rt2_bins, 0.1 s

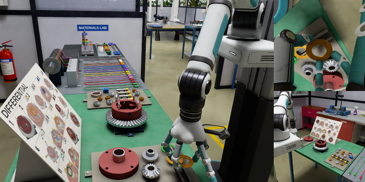R 437 464 62, 0 0 -100, 99 16 0, 55, tips 0 -35 146, 105 -34 136, 21 28 146, -21 29 146, -105 -34 136. Base. Camera 639 1008 513, -8 -92 -37, -100 8 2

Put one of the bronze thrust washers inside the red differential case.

0 132 119 141 128 128 133 190 128 128 128 129 128 127 128 128 128 128 128 128 127 128 127 128 128 128
